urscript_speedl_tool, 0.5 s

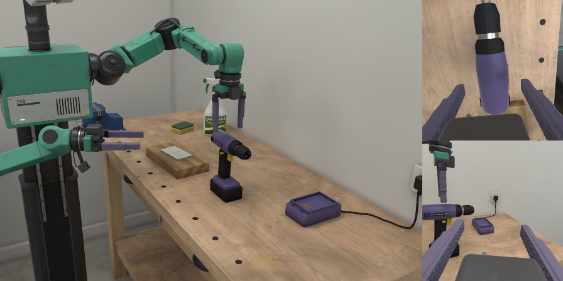R -195 422 1097, 100 0 3, 3 0 -100, 80. L 64 439 1283, 0 100 0, -87 0 -49, 80. Camera 683, 1 36 93, 100 -2 0

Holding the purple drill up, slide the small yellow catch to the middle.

speedl(in_tool([0.000, 0.000, 0.000, 0.00, 0.00, 0.00]), a=5) # right
rq_move(0) # right
speedl(in_tool([0.000, -0.001, -0.068, 0.00, 0.00, 0.00]), a=5) # left
rq_move(0) # left
